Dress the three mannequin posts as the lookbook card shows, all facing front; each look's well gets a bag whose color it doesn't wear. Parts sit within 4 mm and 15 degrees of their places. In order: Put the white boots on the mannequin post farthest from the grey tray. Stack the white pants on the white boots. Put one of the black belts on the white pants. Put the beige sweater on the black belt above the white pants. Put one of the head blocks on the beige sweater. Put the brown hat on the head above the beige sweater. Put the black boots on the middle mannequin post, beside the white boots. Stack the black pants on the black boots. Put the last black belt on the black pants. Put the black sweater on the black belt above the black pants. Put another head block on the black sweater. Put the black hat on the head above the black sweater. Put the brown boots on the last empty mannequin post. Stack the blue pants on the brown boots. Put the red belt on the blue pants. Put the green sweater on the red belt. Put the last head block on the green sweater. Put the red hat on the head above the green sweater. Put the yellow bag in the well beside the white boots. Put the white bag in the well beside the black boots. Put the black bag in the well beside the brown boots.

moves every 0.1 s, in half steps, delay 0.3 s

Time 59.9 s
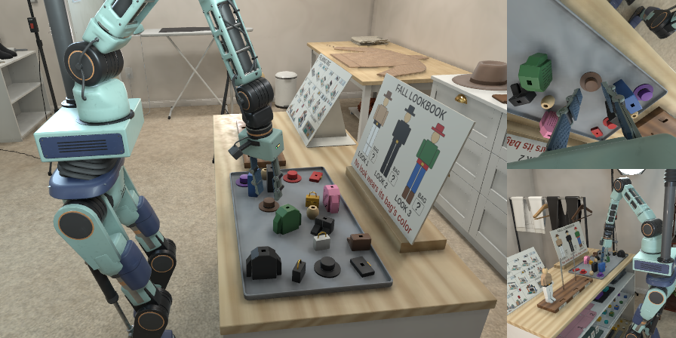C527 R506630478511598517418499557047e460484481

R500528500500500500476
R501514502
R502504499
hold
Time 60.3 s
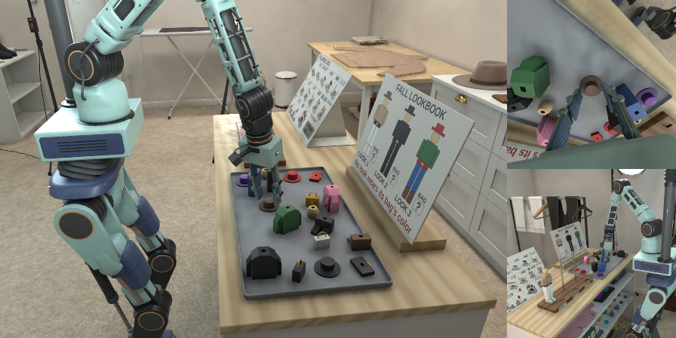C527 R506636477511598517418499557047e462487479

hold
hold
R500498500
R500486500
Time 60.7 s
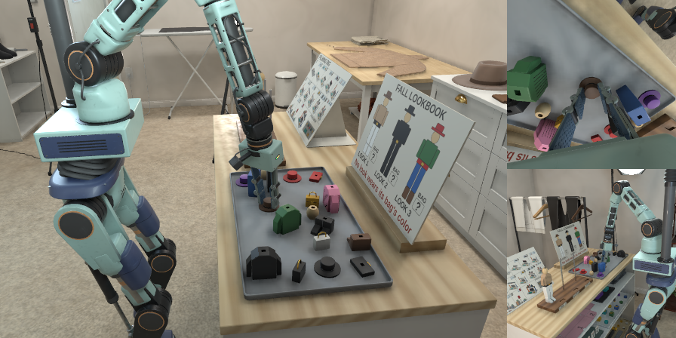C527 R506637478511598517418499557031e464489478

R500468500
R499444504
R500424513500498500500
R499414536500494500500
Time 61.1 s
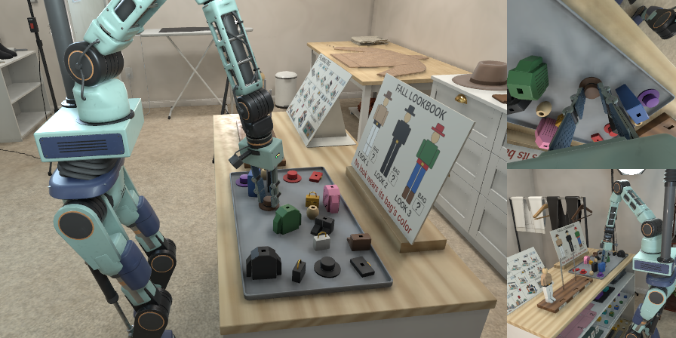C527 R506634477511598517418499557030e462487479

R499414561501490502500
R500420582499488503500
R500424595500484500500
R498428600500484500500
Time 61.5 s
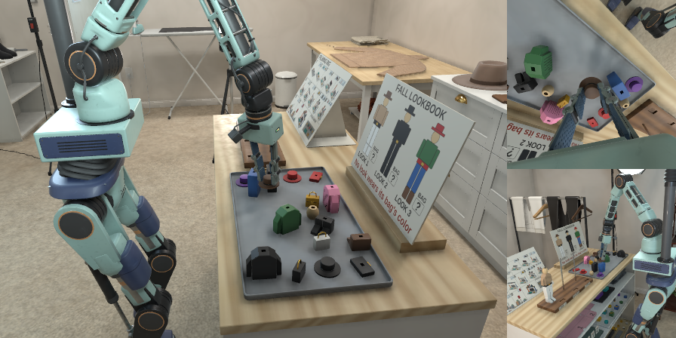C527 R506617485510598517416499553030e452475490

R498426600503484501500
R500426601503484501500
R499426599503484501500
R500426601500482500500
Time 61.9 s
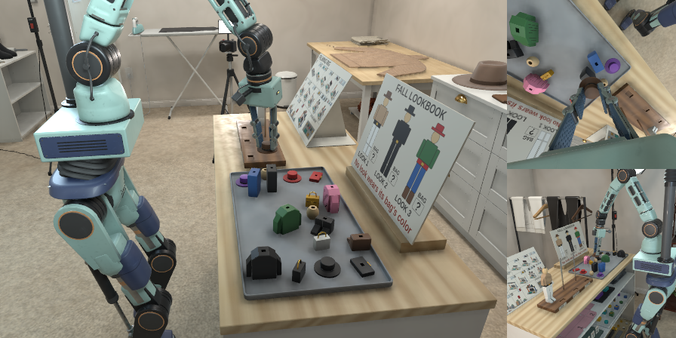C527 R506600506508598518410500543030e440467501

R499428599500482500500
R500426601502484499500
R500426601503484501500
R498436594501484502500
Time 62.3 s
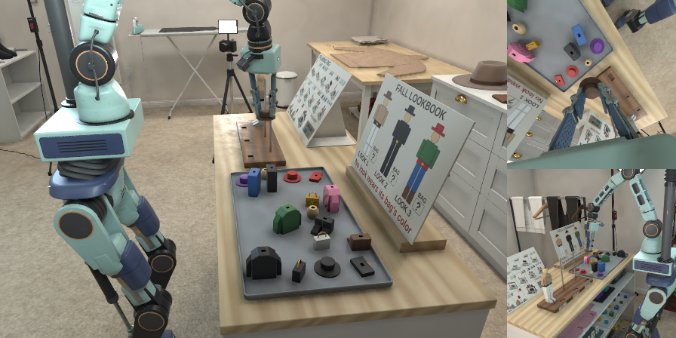C527 R506584527506598518405500532030e431464507

R499446593502484499500
R499468599502484499500
R499488610503482501500
R500500620500482500500
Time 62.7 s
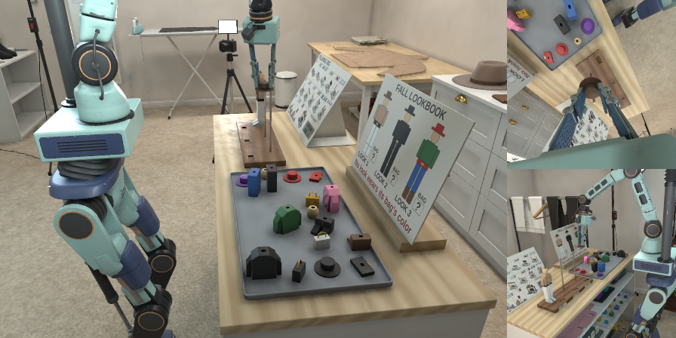C527 R506571545504598519402499522030e428463510

R498500621500480500500
R497498623502480499500
R499500623502480499500
R500500625502480499500
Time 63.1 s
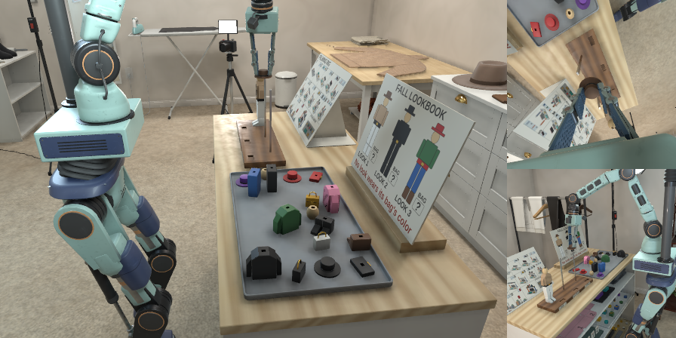C527 R506568570501598519400499508030e432465517

R498500627502480499500
R497502623504480499500e536550558
R498506621504480499500e537558561
R498516608502482499500e532564563
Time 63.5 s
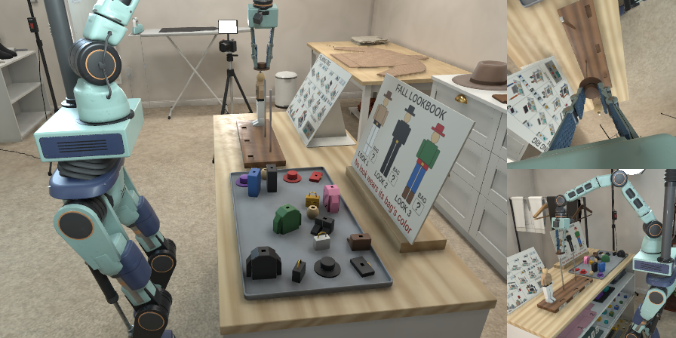C527 R506568600497598519400499491030e442476533

R499524591502486499500e525562557
R499528561502490499500
R500524532
R502514512
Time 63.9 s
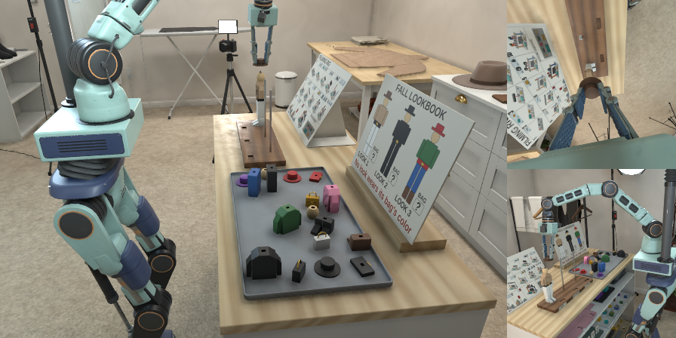C527 R505572624494598519402499478030e449490547

R501504504
hold
hold
R499506498502500499500
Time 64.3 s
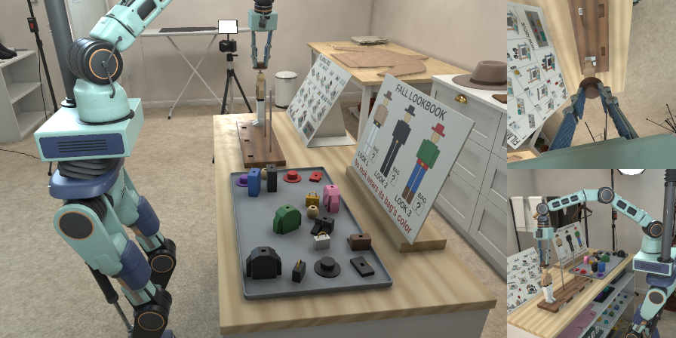C527 R505575628494598519403499476030e450494550

R501512496
R501514496501500502500
R499512498
R500512500
R500510500
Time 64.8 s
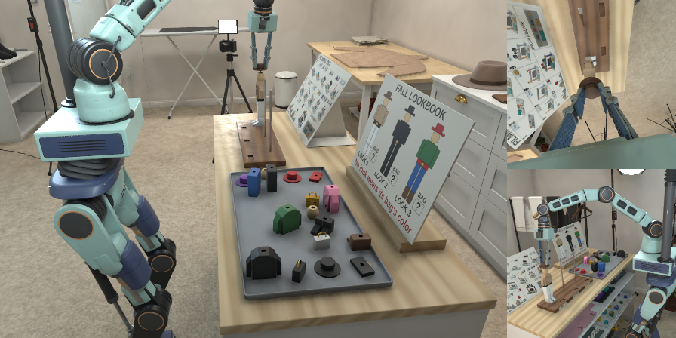C527 R505576628495598520403500476030e450493550

R500508500
R500508500500500500514
hold
hold
